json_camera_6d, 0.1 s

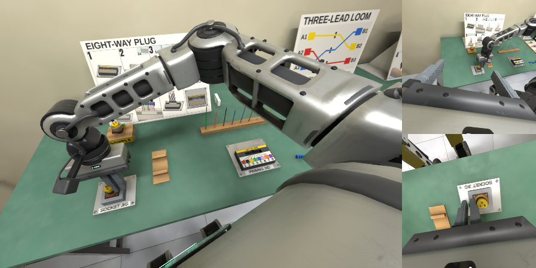R -219 138 394, 8 78 62, -96 23 -16, 7. L -373 106 -14, 7 -34 94, 99 14 -2, 110. Base. Head -29 50. Camera 443, 0 -64 -77
{"right": {"position": [-0.219, 0.138, 0.394], "rotation": [0.270, 0.584, -0.765, -0.960, 0.228, -0.165], "gripper": 0.007}, "left": {"position": [-0.373, 0.106, -0.014], "rotation": [0.129, -0.930, -0.345, 0.989, 0.144, -0.018], "gripper": 0.110}, "base": [0.000, 0.000, 0.000], "head": [-0.500, 0.881]}

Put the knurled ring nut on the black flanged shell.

{"right": {"position": [-0.213, 0.123, 0.381], "rotation": [0.281, 0.579, -0.766, -0.958, 0.210, -0.193], "gripper": 0.008}, "left": {"position": [-0.373, 0.106, -0.014], "rotation": [0.129, -0.930, -0.345, 0.989, 0.144, -0.018], "gripper": 0.110}, "base": [0.000, 0.000, 0.000], "head": [-0.498, 0.880]}
